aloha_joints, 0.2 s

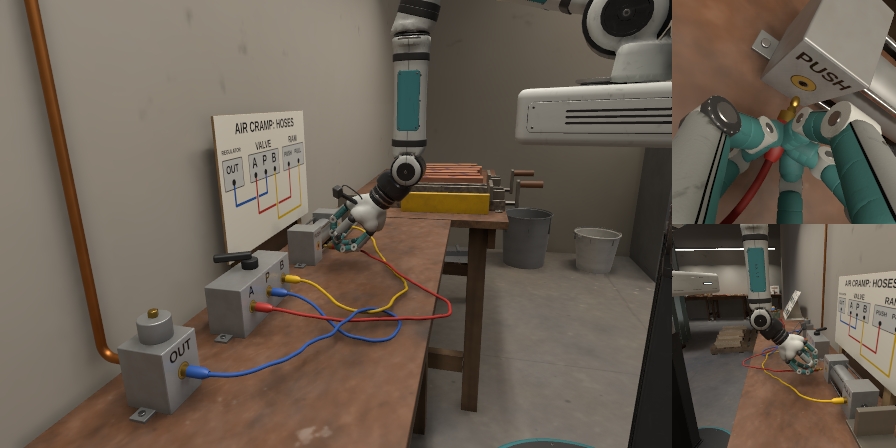R joints -6 60 119 -13 -42 108, 594 90 55, 65 21 -73, 8 -97 -21, 5, tips 0 -10 139, 7 -3 137, 5 7 139, -2 13 141, -11 -11 142. Torso joints 812. Base. Camera -12 891 380, 58 -77 -27, -80 -60 -4
[-0.097, 1.044, 2.080, -0.220, -0.736, 1.893, 0.03, 0.000, -0.010, 0.139, 0.007, -0.003, 0.137, 0.005, 0.007, 0.139, -0.002, 0.013, 0.141, -0.011, -0.011, 0.142, 0.812, 0.000, 0.000, 0.000]

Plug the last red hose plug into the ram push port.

[-0.099, 1.049, 2.070, -0.218, -0.741, 1.894, 0.09, 0.000, 0.007, 0.126, -0.017, 0.005, 0.115, -0.011, -0.015, 0.114, 0.011, -0.017, 0.111, 0.019, 0.008, 0.111, 0.812, 0.000, 0.000, 0.000]
